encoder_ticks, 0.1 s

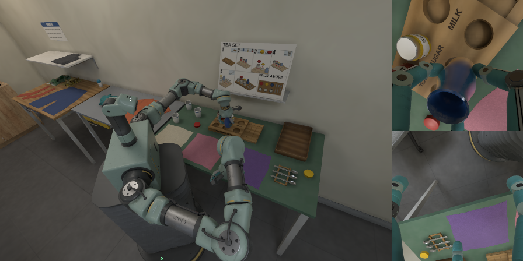R joints 97 43 -75 119 -124 132 120, 410 -191 197, 0 0 -100, 0 100 0, 142, tips 0 -82 147, 71 41 147, -71 41 147. L joints 102 46 -106 91 -127 100 -57, 572 335 99, 16 17 -97, 33 -94 -12, 46, tips 0 32 146, 27 -15 146, -26 -15 146. Torso joints 273. Base. Camera 271 -587 892, 6 75 -66, 97 -19 -13
3148,2543,1195,3406,635,3549,3414,142,0,-82,147,71,41,147,-71,41,147,3204,2575,842,3089,607,3180,1402,46,0,32,146,27,-15,146,-26,-15,146,273,0,0,2048

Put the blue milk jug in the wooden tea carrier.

3148,2543,1196,3407,635,3548,3414,142,0,-82,147,71,41,147,-71,41,147,3183,2503,850,2977,622,3164,1372,31,0,21,143,13,-6,141,-13,-7,141,273,0,0,2048
